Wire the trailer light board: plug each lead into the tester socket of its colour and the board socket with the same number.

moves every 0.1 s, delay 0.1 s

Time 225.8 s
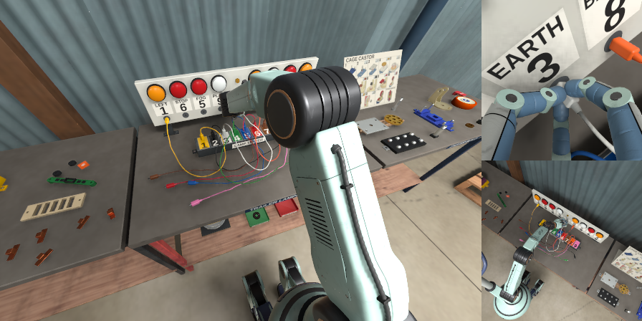C549 R495612430505555583559566453003t500497641i511506645m488506645e525537310 E482550

Rm529484479
hold
R498502508
R499502505
R500502502
R501502499
R502502497i471485478
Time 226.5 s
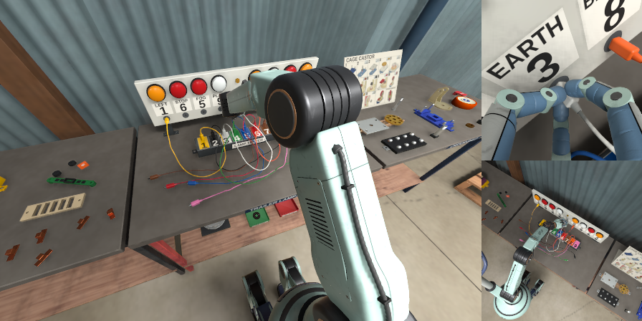C549 R495612429505555583559566453004t500496642i511505645m488505645e525537308 E482550

R501501497
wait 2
R501501499t500513491i473488481m526488481
Rt500502497i486496491m514496491
Rt500488503i502505500m498505500
R500499498t500484504i508508502m492508502
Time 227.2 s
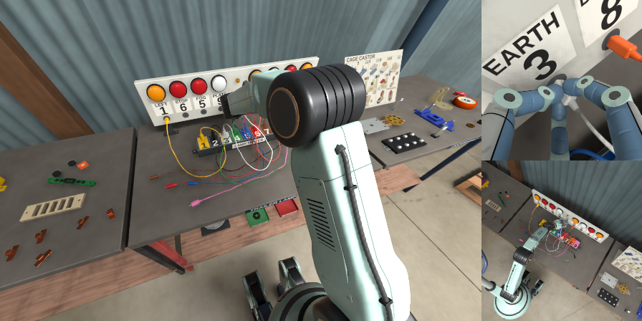C549 R496613428505555584559566453006t500492643i512503645m488503645e526536308 E482550

R500498497t500484504i509509502m492509502
R500496496t500492502i507508502m492508502
R501492492499498500500i503503501m495506501
R503489487499497501500t500498500i500501500
R510484477498495501500t500500499i499499500
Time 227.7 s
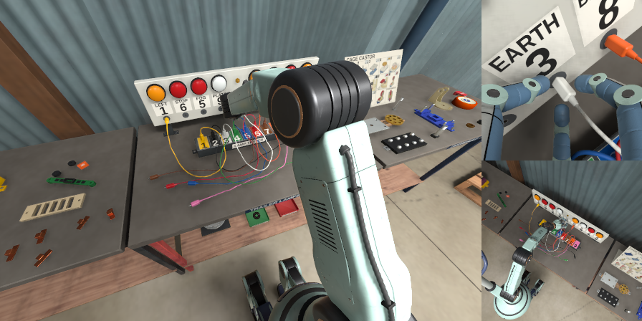C549 R496611425503555583560566454033t500477647i521512647m478514647e528532304 E482550

R518481469497492501500t500501500
R530482465496491502500t500501500m501500500
R540487463495490502500m502498499
R547493464494491502500m503497500
R552499467494492503500m502497500
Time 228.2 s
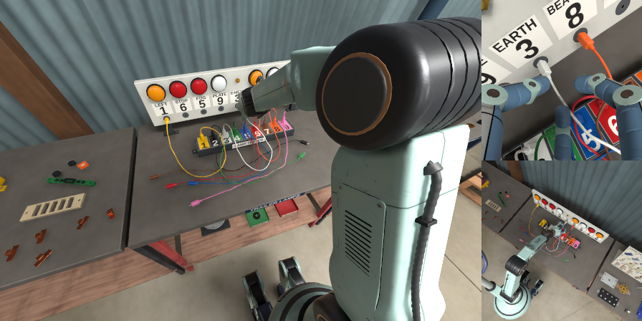C549 R513602406488561578564565460031t500477647i520512647m479513647e540518286 E482550

R554504470494493503500
R555507472493494503500
R557510476492494504500
R557513480492494505500
R559516486491494507500
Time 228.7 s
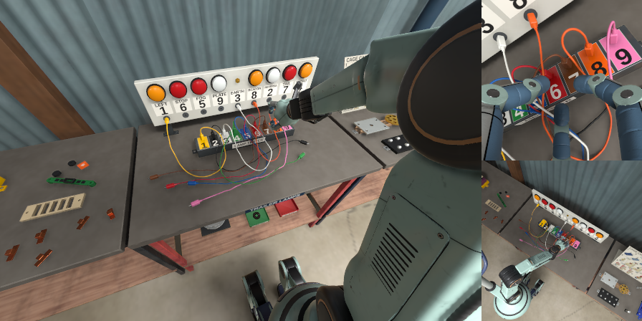C549 R542605393474568568565565460030t500477647i520512647m480511647e549514279 E482550

R559519492491493508500
R558522498491491509500
R555525503491489510500
R550527506492488510500
R544529507494487510500
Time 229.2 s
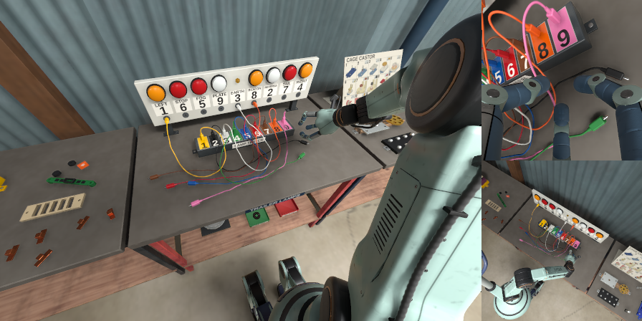C549 R569616391453572552561569460030t500477647i520512647m480511647e566525298 E482550

R534528506496488509500
R524526505497489507500
R515522504499491505500
R507517503500493503500
R502510501500496501500
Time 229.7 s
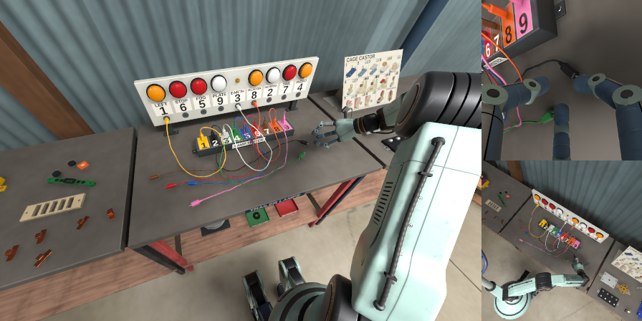C549 R583629394435567536559574468030t500477647i520512647m480511647e582542312 E482550

hold
hold
hold
R496502503
R492504506
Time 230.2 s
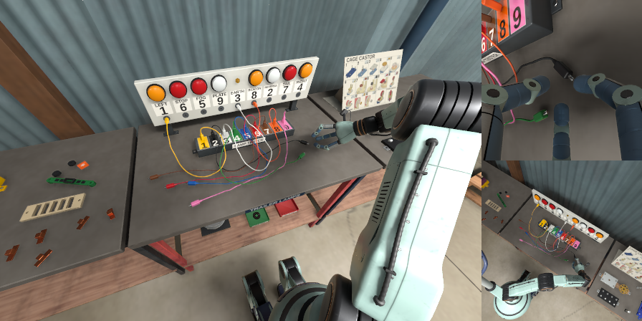C549 R582631395434567534559575469030t500477647i520512647m480511647e582543313 E482550

R489505508
R488506508500501500500
R489508507
R490509506
R491509505
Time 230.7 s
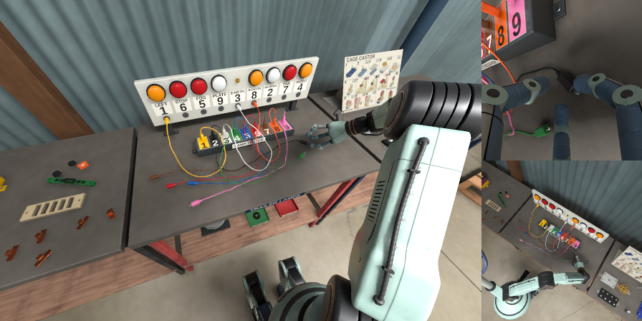C549 R577634398434567535559574468030t500477647i520512647m480511647e580545315 E482550

R492508504
R493506503
R495504503
hold
hold
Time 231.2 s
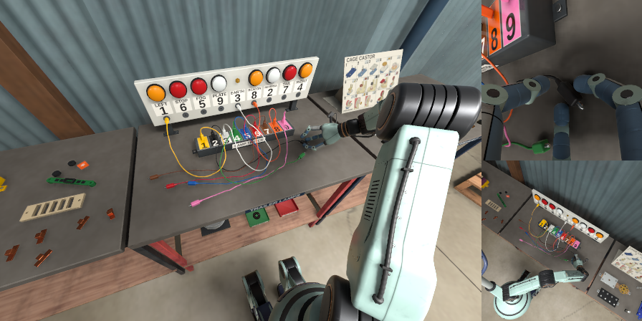C549 R574637400434567535559575468030t500477647i520512647m480511647e579546317 E482550

R500500500
hold
R500501500t500506500i494496500m506497500
Rt500505499i496498498m504498498
R500502500t500510496i486492493m514492493
R500502500t500505500i495497500m505497500
R500502500t500502502i503502502m497502502
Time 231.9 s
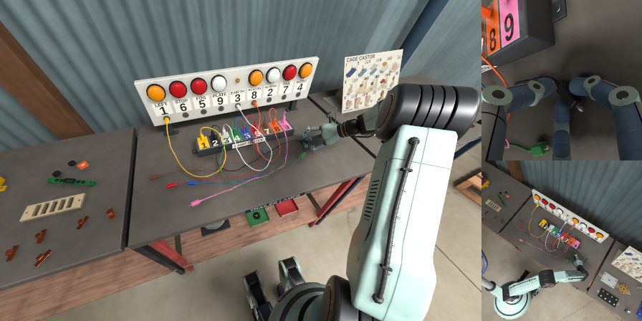C549 R574638400434567535559574468013t500486644i513506645m486506645e579547317 E482550

R500502500t500500502
R500503500t500501500i498500499m503500499
Rt500510494i484492492m516492492
Rt500519489i474486484m526486484
Rt500521487i470484478m529484478
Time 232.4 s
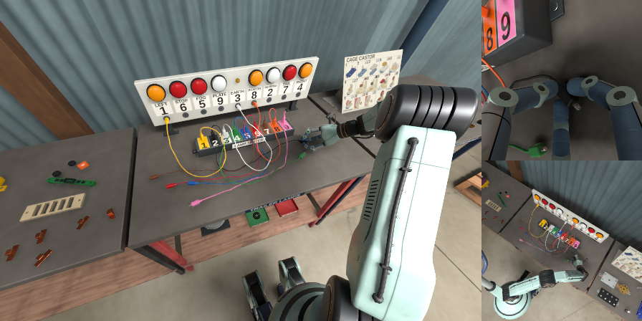C549 R574639400434567535559574468007t500492643i512504645m488504645e579547317 E482550

Rt500516489m529487478
Ri472488479
Rt500515490
hold
Ri471488479m529488479
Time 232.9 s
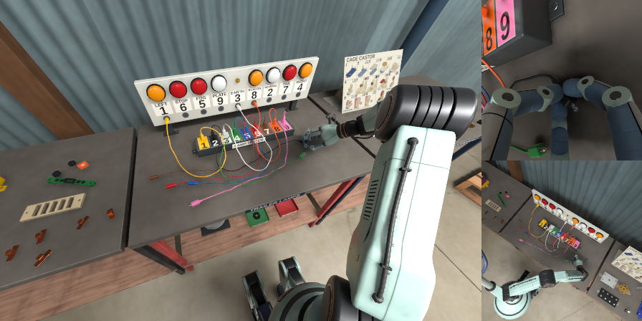C549 R574639400434567535559575468005t500493643i511503645m488503645e579547317 E482550

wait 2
R503495499500495500500m530489478
R507490499500490500500
R513492499500486499500
R518495499500482498500
R520497498500481497500
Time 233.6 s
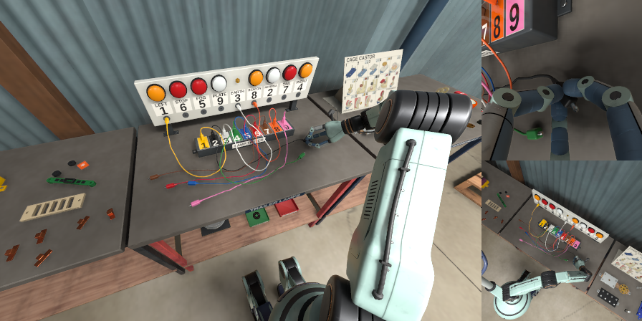C549 R580636399429568519566573484005t500493643i511503645m488504645e583553320 E482550

R521498497499481496500t500514491i470489478m530489478
R517500497499483496500
R513503498499485496500
R508506499499488496500
R505508500499492497500i470489478
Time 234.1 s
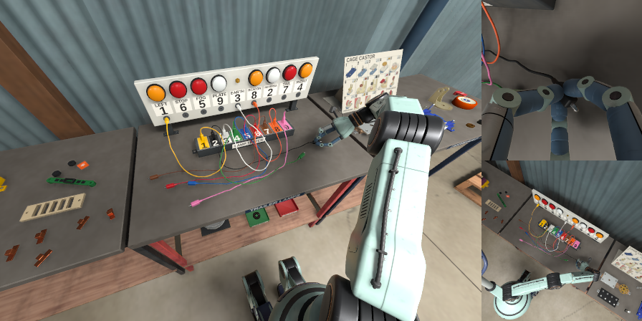C549 R587637397432574498574568502005t500493643i511504645m488504645e589567325 E482550

R502506500500496499500
Rt500514492m531490478
hold
Rt500513492m531490477
Rt500510494i477490485m524490484
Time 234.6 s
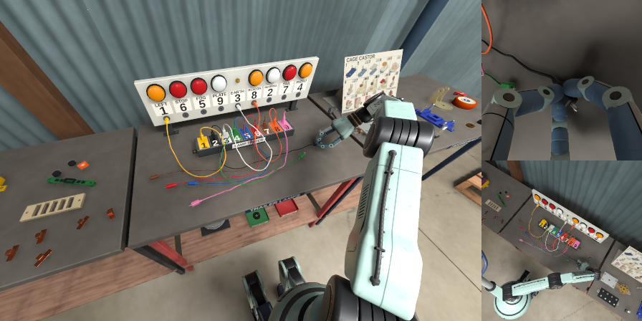C549 R587638397433574497574567504005t500493643i511504645m488504645e589570326 E482550

Rt500503498i491497496m509497496
R499501501t500499500i501500500m499500500
R500500501t500497500i502502500m498502500
R501499500t500496500i504502500m496502500
R502498500t500489501i506505500m494506500
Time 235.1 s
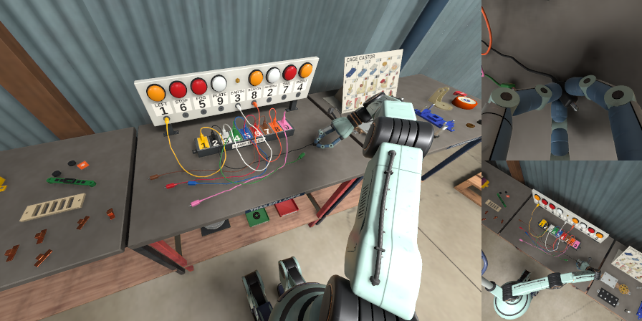C549 R587638398433574497574567504012t500490643i514505645m485505645e589570326 E482550

R502496500500499500500t500489503i506506501m494506501
R505491500501497498500t500491503i504504501m497504501
R509485500503494495500m499502501
R511479500505489492500i500501501
R510477501507484489500t500499500
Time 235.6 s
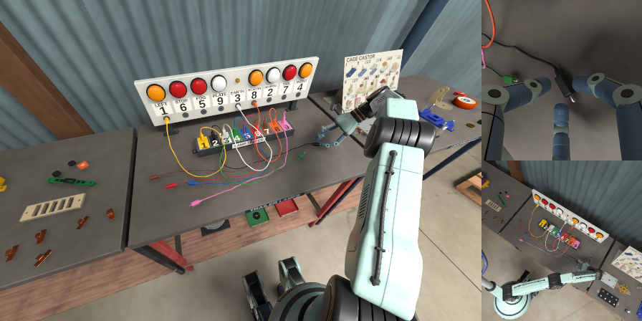C549 R592631398440580493578560517029t500478647i520511647m480511647e589569326 E482550

R505480501508480487500t500499500i500501500
R500484500508477486500
R497489500507475485500
R494494501506473486500
R491497500504473487500
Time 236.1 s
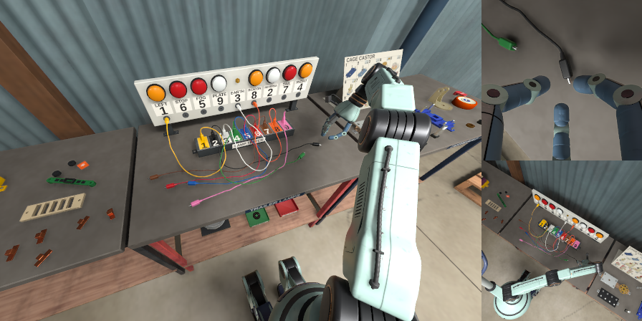C549 R592625398465592485575537555029t500478647i520511646m480511647e581564327 E482550

R490498500503473488500
R490499500502472489500
R490500500502472489500
R490501500501472490500
R490500500499472490500
